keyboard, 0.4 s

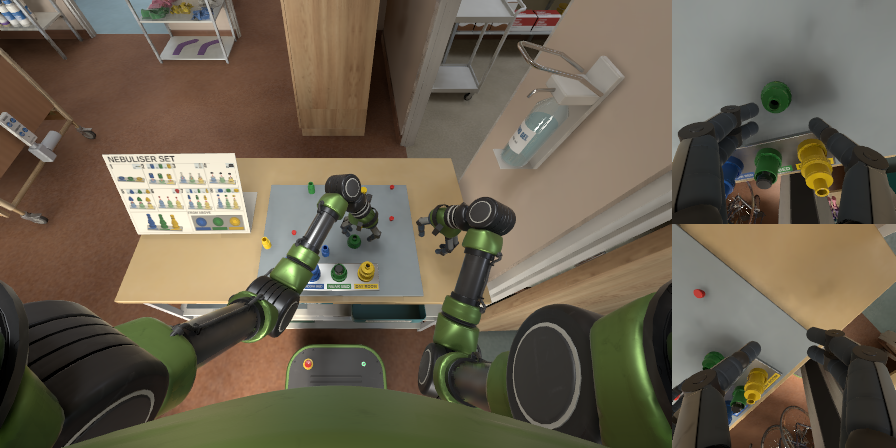R 288 723 355, 0 100 1, 70 1 -72, 51, tips 0 -35 145, 12 33 146, -12 33 147. L 78 796 413, -3 100 1, 93 3 -37, 55, tips 0 37 145, 12 -35 147, -12 -36 146. Base. Head 0 60. Camera 1711, 0 87 50, 100 0 0

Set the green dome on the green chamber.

L> a6 f8 w5 q9
